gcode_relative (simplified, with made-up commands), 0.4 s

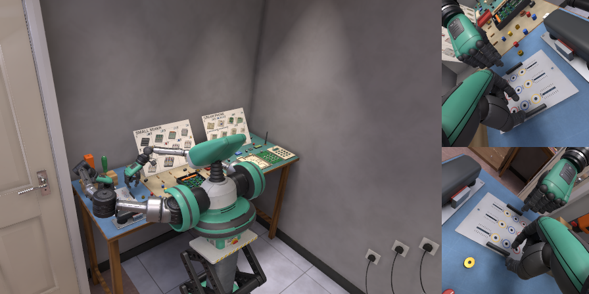R 559 197 67, 1 2 -100, 2 100 2, 9, tips 15 29 124, 15 64 125, 7 44 74, -10 40 66, -21 39 59. L 553 345 66, 0 1 -100, 0 100 1, 9, tips 15 -30 125, 15 -65 125, 7 -43 74, -10 -41 66, -21 -39 59. Base. Camera -785 764 1065, 66 -60 -45, -63 -77 8

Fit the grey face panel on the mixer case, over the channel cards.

T1 G91 G1 X0.7 Y-0.7 Z-4.7 A0.0 B0.0 C0.0 S9.1
T2 G91 G1 X0.9 Y-1.5 Z-4.8 A0.0 B0.0 C0.0 S9.1
